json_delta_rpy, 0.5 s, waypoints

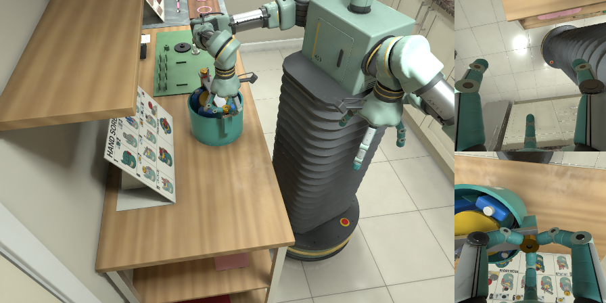R 452 -61 1056, -1 -2 -100, 72 70 -2, 23, tips 0 -21 131, 17 8 131, -16 11 131. L 276 347 1188, 0 0 -100, 1 -100 0, 142, tips 0 82 147, 71 -41 147, -71 -41 147. Base. Camera 821 672 1780, -30 -59 -75, -88 47 -3

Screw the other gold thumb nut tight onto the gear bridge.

{"right": {"position": {"x": -0.6, "y": -0.1, "z": 0.6}, "rotation": {"roll": -0.1, "pitch": 0.1, "yaw": -11.8}, "grip": 0.06, "thumb": {"thumb_x": 0.0, "thumb_y": 2.0, "thumb_z": -1.0}, "index": {"index_x": -5.1, "index_y": 0.1, "index_z": -2.0}, "middle": {"middle_x": 5.8, "middle_y": -4.9, "middle_z": -3.9}}, "left": {"position": {"x": -0.3, "y": 0.2, "z": 0.0}, "rotation": {"roll": 0.1, "pitch": 0.0, "yaw": 0.0}, "thumb": {"thumb_x": 0.0, "thumb_y": 0.0, "thumb_z": 0.2}, "index": {"index_x": 0.0, "index_y": 0.1, "index_z": 0.1}, "middle": {"middle_x": 0.0, "middle_y": 0.1, "middle_z": 0.0}}}
